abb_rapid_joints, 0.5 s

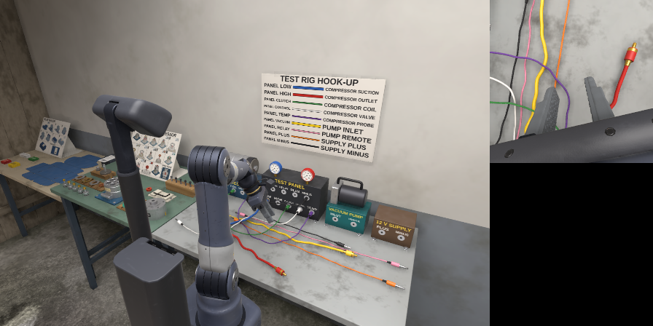R joints -17 7 105 -32 69 100, 399 -9 981, 17 -47 -87, -94 -34 -1, 35. Torso joints 410. Base. Camera -466 -441 1643, 77 49 -41, 52 -85 -3
MoveAbsJ [-17.4,7.0,105.2,-32.1,69.4,99.5], vmax, fine, tool0;
g_MoveTo 35.0;
Set_torso [409.5];
Set_base [0.0,0.0,0.0];

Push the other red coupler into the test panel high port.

MoveAbsJ [-14.9,5.4,114.1,-30.4,71.7,118.2], vmax, fine, tool0;
Set_base [0.2,0.0,0.0];
